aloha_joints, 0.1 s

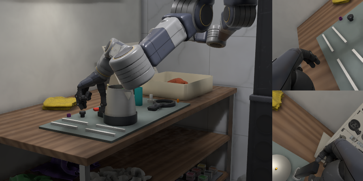R joints 47 71 -76 53 63 -53 5, 671 -381 136, 0 0 -100, 100 -1 0, 18, tips 15 24 124, 15 69 125, 7 44 73, -10 40 65, -22 39 59. L joints 79 64 -105 119 31 -65 52, 439 252 122, 1 0 -100, -100 -4 -1, 69, tips 15 -5 124, 23 -89 125, 6 -89 125, -10 -41 66, -22 -39 60. Torso joints 673. Base. Camera -445 1311 456, 54 -82 -20, -83 -55 -1
[1.376, 1.114, -1.830, 2.074, 0.543, -1.141, 0.910, 0.71, 0.015, -0.005, 0.124, 0.023, -0.089, 0.125, 0.006, -0.089, 0.125, -0.010, -0.041, 0.066, -0.022, -0.039, 0.060, 0.826, 1.235, -1.318, 0.922, 1.106, -0.917, 0.084, 0.18, 0.015, 0.024, 0.124, 0.015, 0.069, 0.125, 0.007, 0.044, 0.073, -0.010, 0.040, 0.065, -0.022, 0.039, 0.059, 0.673, 0.000, 0.000, 0.000]

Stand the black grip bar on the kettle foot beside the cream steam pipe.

[1.376, 1.114, -1.830, 2.074, 0.543, -1.140, 0.910, 0.72, 0.015, -0.005, 0.124, 0.023, -0.089, 0.125, 0.006, -0.089, 0.125, -0.010, -0.041, 0.067, -0.022, -0.039, 0.060, 0.818, 1.224, -1.315, 0.901, 1.113, -0.903, 0.057, 0.22, 0.014, 0.022, 0.124, 0.015, 0.072, 0.125, 0.007, 0.044, 0.074, -0.010, 0.040, 0.066, -0.021, 0.039, 0.060, 0.673, 0.000, 0.000, 0.000]
